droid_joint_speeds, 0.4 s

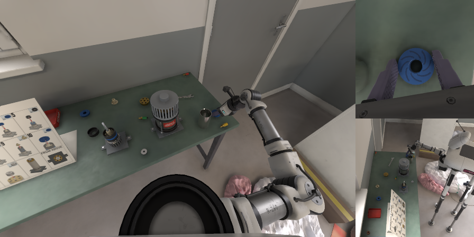R joints 84 70 -83 94 -90 72 -38, 759 -230 23, 39 38 -84, 69 -72 -1, 51. Torso joints 609. Base. Camera 247 -1 595, 63 -1 -78, -2 -100 0

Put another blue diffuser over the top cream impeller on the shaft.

[0.16, 0.17, 0.15, 0.44, -0.06, 0.07, 0.71, 0.63, 0.002, 0.000, 0.000, 0.000]
